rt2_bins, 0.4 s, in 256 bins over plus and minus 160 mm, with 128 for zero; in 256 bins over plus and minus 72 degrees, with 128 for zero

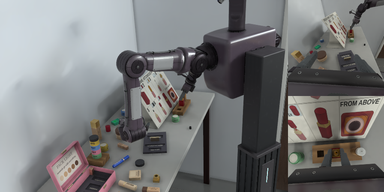R 593 -78 83, 37 27 -89, 60 -80 0, 23. L 283 422 215, 74 -60 -32, -67 -71 -22, 110. Base. Camera -933 1017 971, 80 -43 -42, -50 -86 -9

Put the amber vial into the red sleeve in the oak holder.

0 128 128 128 128 128 128 173 128 128 128 128 128 128 0 128 128 128
